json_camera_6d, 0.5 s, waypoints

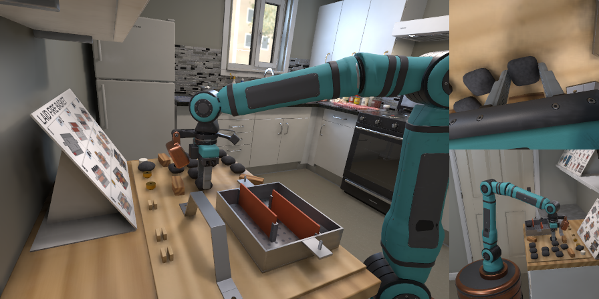R -62 93 709, -7 94 32, 36 32 -87, 47. Camera 355, 7 -94 -32
{"arm": {"position": [-0.062, 0.093, 0.709], "rotation": [0.929, -0.055, 0.367, 0.364, 0.323, -0.874], "gripper": 0.047}}

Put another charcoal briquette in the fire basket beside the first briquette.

{"arm": {"position": [-0.047, 0.033, 0.682], "rotation": [0.929, -0.057, 0.366, 0.365, 0.309, -0.878], "gripper": 0.045}}
